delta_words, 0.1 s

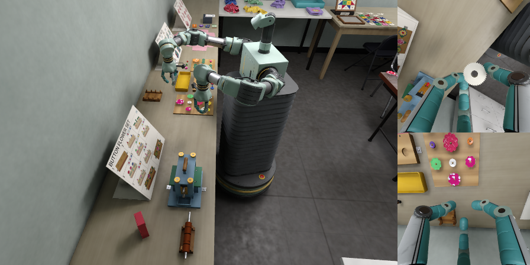R -175 822 1307, 3 100 9, -60 9 -80, 35, tips 0 -26 146, 23 13 146, -22 13 147. L 21 820 1002, 0 100 0, 47 0 88, 22, tips 0 49 146, 4 -1 146, -3 -2 146. Base. Camera 1056, 0 70 71, 100 0 0

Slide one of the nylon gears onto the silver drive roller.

R near 2 tipaway 0t500499500i500500500m500500500 L down 1 near 1 tipaway 0 open 7t500484498i481510486m519511486 B503525491
